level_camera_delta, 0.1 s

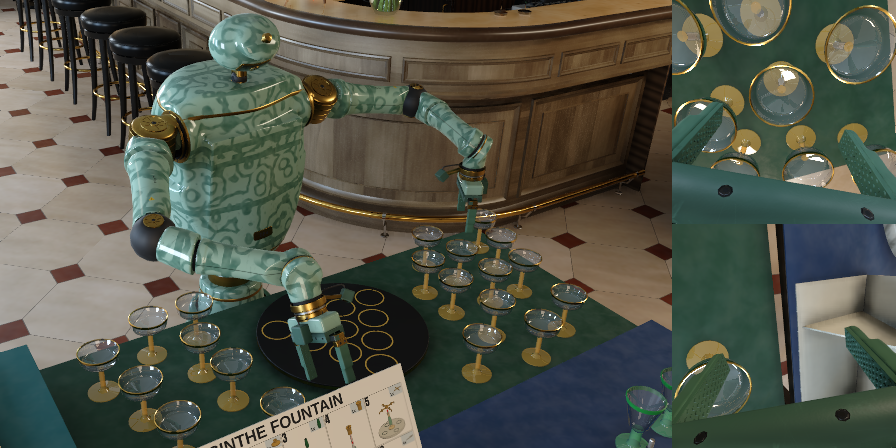R 16 943 1146, 31 88 -37, 60 -48 -64, 110. L 377 929 1796, -1 100 2, -3 -2 100, 110. Base. Camera 1136, 1 47 88, 100 -3 0

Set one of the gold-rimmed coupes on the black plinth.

R466501498520527508500 L500500500 B500500500
